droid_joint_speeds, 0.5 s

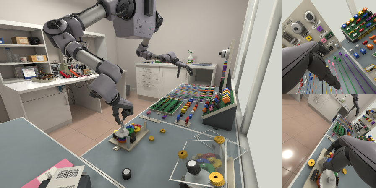R joints -35 57 103 94 -61 -99, 201 -418 79, 1 2 -100, 0 100 2, 12, tips 15 27 124, 22 66 126, 5 44 74, -11 40 66, -27 38 59. L joints -46 20 133 -4 -36 23, 290 320 190, 24 0 -97, -97 0 -24, 96, tips 15 12 123, 26 -105 124, 5 -106 125, -16 -106 122, -40 -102 103. Torso joints 575. Base. Camera 576 -824 391, -52 80 -31, 84 54 -1

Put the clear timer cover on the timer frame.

[-0.64, 1.09, 0.29, 1.07, 0.90, -0.31, 0.87, 0.000, 0.000, 0.000, 0.000, 0.000, 0.000, 0.000, 0.000, 0.000, 0.000, 0.000, 0.000, 0.000, 0.000, 0.000, -0.01, 0.02, 0.00, -0.01, 0.01, 0.03, 0.00, 0.000, 0.000, 0.000, 0.000, 0.000, 0.000, 0.000, 0.000, 0.000, 0.000, 0.000, 0.000, 0.000, 0.000, 0.000, -0.001, 0.000, 0.000, 0.000]
